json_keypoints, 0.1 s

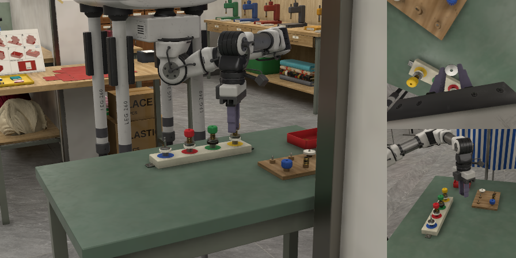R 716 -73 114, 1 0 -100, 68 -74 1, 29. Base. Camera 1895 -846 500, -84 46 -27, 49 87 -3
{"arm": {"points": [714.7, -73.3, 233.7, 699.5, -55.1, 113.5, 732.5, -90.9, 113.8]}, "base": [0.0, 0.0, 0.000]}

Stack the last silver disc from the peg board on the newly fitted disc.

{"arm": {"points": [682.6, -113.0, 233.5, 670.0, -98.5, 113.4, 696.9, -127.8, 113.6]}, "base": [-0.1, -0.1, 0.000]}
